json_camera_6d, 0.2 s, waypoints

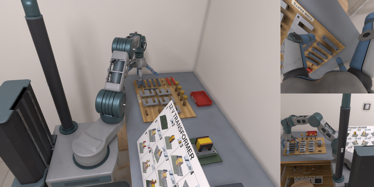R -5 -112 1281, 1 80 60, -12 -59 80, 101, tips 0 -60 157, 124 0 138, 0 60 157, -124 0 138. Base. Camera 764, 2 -80 -60
{"arm": {"position": [-0.005, -0.112, 1.281], "rotation": [-0.992, 0.082, -0.095, -0.125, -0.590, 0.798], "gripper": 0.101, "thumb": [0.000, -0.060, 0.157], "index": [0.124, 0.000, 0.138], "middle": [0.000, 0.060, 0.157], "ring": [-0.124, 0.000, 0.138]}, "base": [0.000, 0.000, 0.000]}

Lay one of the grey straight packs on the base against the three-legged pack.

{"arm": {"position": [-0.012, -0.112, 1.298], "rotation": [-0.987, 0.108, -0.118, -0.159, -0.595, 0.788], "gripper": 0.101, "thumb": [0.000, -0.060, 0.157], "index": [0.124, 0.000, 0.138], "middle": [0.000, 0.060, 0.157], "ring": [-0.124, 0.000, 0.138]}, "base": [0.000, 0.000, 0.000]}
